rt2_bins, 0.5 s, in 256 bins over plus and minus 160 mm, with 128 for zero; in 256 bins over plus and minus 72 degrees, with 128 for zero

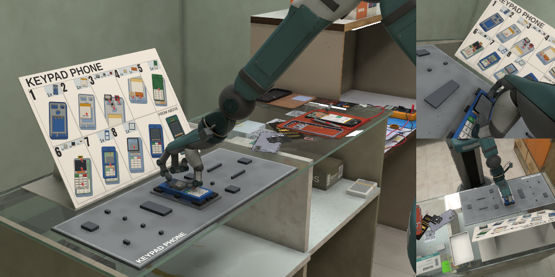R 641 54 26, 5 18 -98, 98 -18 1, 26, tips 16 19 106, 16 76 107, 6 45 63. Camera 74 1033 534, 43 -84 -33, -89 -45 -1

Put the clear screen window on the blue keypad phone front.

0 128 128 125 128 128 128 207 128 130 127 128 127 128 128 128 128
